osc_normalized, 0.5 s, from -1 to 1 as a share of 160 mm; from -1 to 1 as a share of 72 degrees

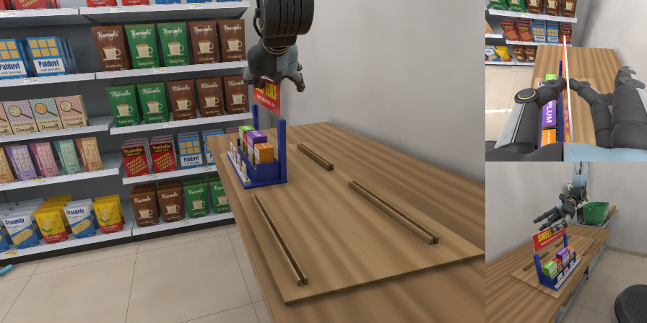R 734 224 1059, 36 79 -50, 92 -37 7, 0, tips 0 -11 176, 30 102 174, 0 11 178, -30 95 176. Camera 303 -426 1126, 44 83 -36, 87 -49 -7

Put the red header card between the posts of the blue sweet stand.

[0.003, -0.001, -0.054, 0.009, -0.003, 0.007, 0.99, 0.000, 0.000, 0.000, 0.000, 0.000, 0.000, 0.000, 0.000, 0.000, 0.000, 0.000, 0.000]
